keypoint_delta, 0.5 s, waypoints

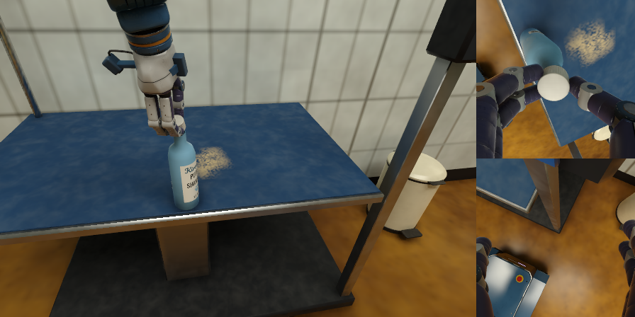R 548 134 475, -32 86 39, 79 2 62, 126, tips 0 -75 146, 12 74 147, -12 74 147. L -109 225 445, 7 95 30, 12 -30 95, 23, tips 0 20 145, 12 -20 146, -12 -20 146. Camera 441, 2 57 82, 100 -3 0

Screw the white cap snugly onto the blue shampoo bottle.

R500500500 L501510504498504487501495514t500492497i500506498m500506498
